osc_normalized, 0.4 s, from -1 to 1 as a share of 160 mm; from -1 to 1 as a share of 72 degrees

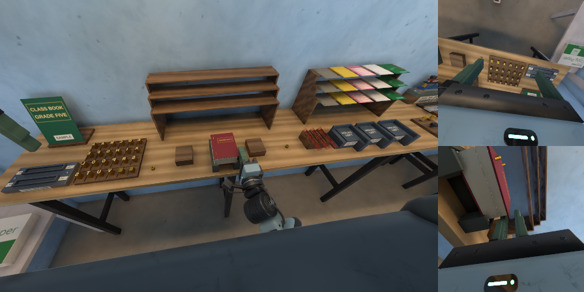R 486 -141 942, 100 2 0, 0 0 100, 15. L 384 369 1172, 0 0 -100, 0 100 0, 110. Base. Head -8 49. Camera 158 -11 1373, 65 -9 -76, -14 -99 0

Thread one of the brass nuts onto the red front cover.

[-0.005, -0.182, 0.167, -0.036, 0.051, 0.030, 0.72, 0.000, 0.000, 0.000, 0.000, 0.000, 0.000, -1.00, 0.000, 0.000, 0.000, 0.000, 0.000]
